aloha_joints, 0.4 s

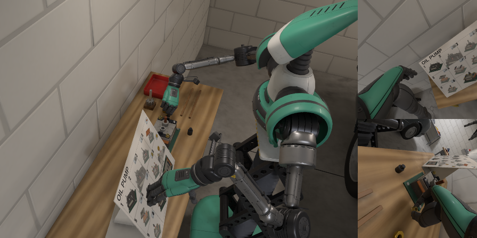R joints 25 53 -38 94 92 -62 -89, 442 -217 43, 28 5 -96, -15 99 1, 1, tips 15 35 124, 16 57 124, 7 45 63, -10 42 56, -22 42 51. L joints 2 57 41 118 66 -101 4, 373 465 342, 0 0 -100, -100 0 0, 96, tips 15 12 123, 21 -106 124, 4 -106 125, -13 -107 122, -28 -104 102. Torso joints 370. Base. Camera 390 1023 1132, 0 -74 -67, -99 -9 11
[0.028, 0.987, 0.717, 2.054, 1.155, -1.766, 0.067, 1.00, 0.015, 0.012, 0.123, 0.021, -0.106, 0.124, 0.004, -0.106, 0.125, -0.013, -0.107, 0.122, -0.028, -0.104, 0.102, 0.439, 0.933, -0.666, 1.649, 1.599, -1.089, -1.550, 0.02, 0.015, 0.035, 0.124, 0.016, 0.057, 0.124, 0.007, 0.045, 0.063, -0.010, 0.042, 0.056, -0.022, 0.042, 0.051, 0.370, 0.000, 0.000, 0.000]

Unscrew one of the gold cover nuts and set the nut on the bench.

[0.028, 0.987, 0.717, 2.054, 1.155, -1.766, 0.068, 1.00, 0.015, 0.012, 0.123, 0.021, -0.106, 0.124, 0.004, -0.106, 0.125, -0.013, -0.107, 0.122, -0.028, -0.104, 0.102, 0.388, 0.912, -0.667, 1.605, 1.573, -0.999, -1.560, 0.00, 0.018, 0.052, 0.118, 0.019, 0.043, 0.118, 0.006, 0.045, 0.063, -0.011, 0.042, 0.056, -0.021, 0.041, 0.051, 0.370, 0.000, 0.000, 0.000]
